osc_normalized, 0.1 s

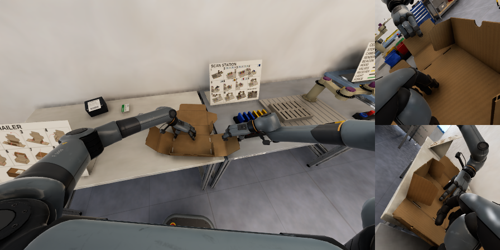R 539 -208 67, 12 15 -98, 4 99 15, 24, tips 17 15 108, 26 67 109, 6 44 75, -13 40 67. L 575 52 16, 1 -4 -100, -3 100 -4, 96, tips 16 13 121, 29 -105 124, 6 -103 124, -18 -107 121. Base. Head 4 50. Camera 124 5 666, 65 4 -76, 6 -100 0

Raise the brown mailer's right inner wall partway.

[0.001, 0.011, 0.011, -0.024, -0.022, -0.007, 0.56, 0.000, 0.000, 0.000, -0.001, -0.009, 0.000, 0.000, 0.000, 0.000, 0.000, 0.000, 0.000, 0.000, 0.000, 0.000, 0.000, 0.000, 0.000, -0.99, 0.000, 0.000, 0.000, 0.000, 0.000, 0.000, 0.000, 0.000, 0.000, 0.000, 0.000, 0.000, 0.000, 0.000, 0.000, 0.000, 0.000]
